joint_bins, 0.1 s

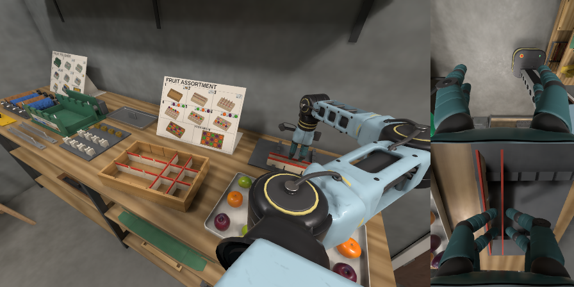R joints 85 134 -97 82 -85 80 -146, 57 -709 74, 0 0 -100, 5 -100 0, 12, tips 19 -14 131, 19 14 131, -19 14 131, -19 -14 131. L joints 28 120 -6 119 -55 97 -68, 319 384 297, 0 0 -100, 0 -100 0, 112, tips 19 66 131, 19 -66 131, -19 -66 131, -19 66 131. Torso joints 644. Base. Head -62 38. Camera 90 -77 558, 37 -70 -61, -89 -46 0

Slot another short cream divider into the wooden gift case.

131 128 126 128 126 128 128 27 128 128 128 128 128 128 128 128 128 128 128 128 128 128 128 128 128 128 128 255 128 128 128 128 128 128 128 128 128 128 128 128 128 128 128 128 128 128
